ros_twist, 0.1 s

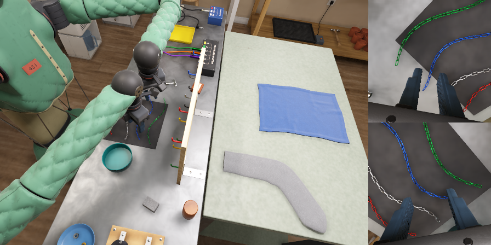R 647 -145 39, 0 0 -100, 90 -44 0, 50. L 650 0 37, 0 1 -100, -76 -64 0, 24. Camera 894 -511 707, -10 54 -84, 96 28 7

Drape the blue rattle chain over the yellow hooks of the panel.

right_twist: {linear: {x: -0.003, y: 0.002, z: -0.023}, angular: {x: 0.01, y: -0.06, z: 0.00}}
right_gripper: {position: 0.044}
left_twist: {linear: {x: 0.000, y: -0.003, z: -0.023}, angular: {x: 0.00, y: 0.00, z: 0.00}}
left_gripper: {position: 0.024}
